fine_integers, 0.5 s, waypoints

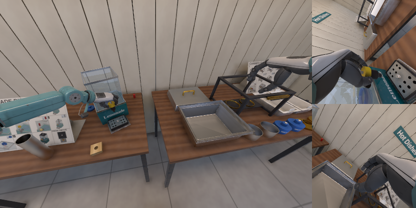R 553 -337 403, 30 8 -95, 92 25 31, 47, tips 15 16 125, 21 78 126, 4 78 125. L 606 335 187, 43 12 -90, -60 78 -18, 33, tips 16 -23 124, 21 -70 125, 3 -72 126. Base. Head 6 40. Camera 156 9 603, 76 9 -65, 11 -99 0
55254,-33691,40257,17787,23278,3633,4702,1475,1581,12462,2148,7780,12578,387,7786,12515,60611,33502,18667,-9144,25205,-470,3298,1553,-2312,12415,2145,-6974,12519,349,-7246,12571,0,0,0,1121,7043

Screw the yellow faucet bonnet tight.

55231,-33694,40236,17787,23279,3628,4704,1478,1579,12463,2149,7775,12581,391,7843,12488,60695,33809,18583,-1975,26947,-2227,1810,1636,-3909,12029,2057,-6062,12281,407,-6412,12342,0,6,1,1121,7043
